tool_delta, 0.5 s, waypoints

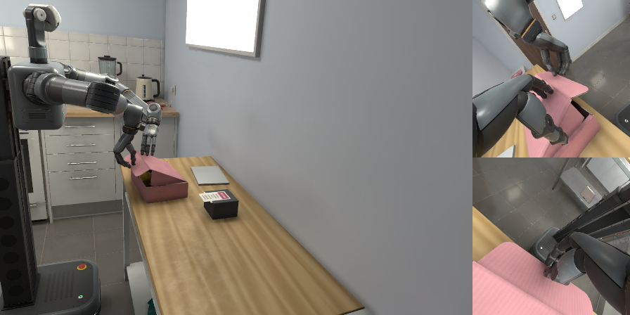R -418 536 1389, 34 92 18, -80 39 -45, 4, tips 16 36 124, 24 57 125, 6 57 125, -13 57 121. L -394 528 1551, -6 97 -22, -20 21 96, 86, tips 17 5 124, 28 -98 125, 6 -98 125, -17 -98 121. Base. Camera 1478, 3 32 95, 100 -9 0

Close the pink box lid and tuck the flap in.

R500497523509500500499t501500500i500500499m500500500r500500500 L501500500500501500499t500500500i500500500m500500500r500500500 B500500500
